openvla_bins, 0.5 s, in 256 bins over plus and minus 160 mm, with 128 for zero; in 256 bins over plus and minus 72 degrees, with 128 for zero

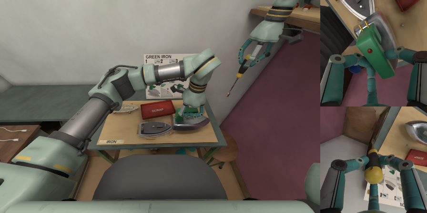R 382 -189 469, 0 67 74, -100 -7 6, 25, tips 0 -20 145, 17 10 145, -19 11 146. L 132 38 499, -1 69 72, -3 -72 69, 20, tips 0 31 134, 6 -9 128, -6 -9 128. Base. Camera 559, 0 -67 -75

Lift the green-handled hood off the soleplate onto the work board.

128 128 128 128 128 128 19 128 128 128 128 128 128 128 128 128 157 151 157 128 129 129 8 128 128 128 128 128 128 128 128 128 128 128 128
